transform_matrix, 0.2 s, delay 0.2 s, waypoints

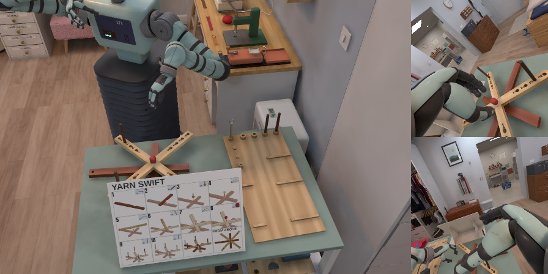R 342 72 499, -2 91 -42, 100 4 4, 81, tips 13 -10 103, 18 89 104, 3 90 105. L 425 364 243, 18 -5 -98, -97 13 -19, 28, tips 13 -19 104, 20 -59 106, 5 -60 105. Base. Camera 1385 941 1185, -65 -26 -72, -36 93 -1
right matrix: -0.052 0.999 -0.017 0.342 0.415 0.037 0.909 0.072 0.908 0.040 -0.416 0.499; gripper: 0.081; thumb: 0.013 -0.010 0.103; index: 0.018 0.089 0.104; middle: 0.003 0.090 0.105
left matrix: -0.134 -0.974 0.181 0.425 -0.991 0.127 -0.050 0.364 0.026 -0.186 -0.982 0.243; gripper: 0.028; thumb: 0.013 -0.019 0.104; index: 0.020 -0.059 0.106; middle: 0.005 -0.060 0.105
base: 0.000 0.000 0.000

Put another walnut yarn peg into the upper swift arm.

right matrix: -0.056 0.998 -0.014 0.342 0.413 0.036 0.910 0.071 0.909 0.045 -0.414 0.499
left matrix: 0.000 -0.984 0.179 0.374 -1.000 -0.004 -0.020 0.450 0.020 -0.179 -0.984 0.253
base: 0.000 -0.001 0.001
